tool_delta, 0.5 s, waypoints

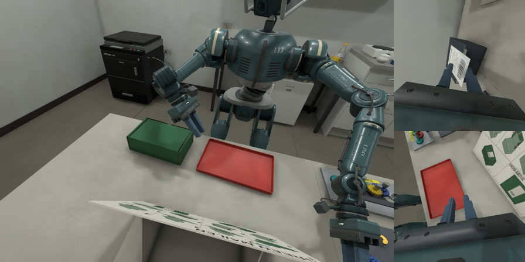R 31 393 481, 57 76 -31, -48 0 -88, 20. L 396 497 106, -21 44 -87, 11 90 43, 30. Base. Camera 1387, 4 63 77, 100 -6 0

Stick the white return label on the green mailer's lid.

R500500500 L495494495500500500470 B500500500
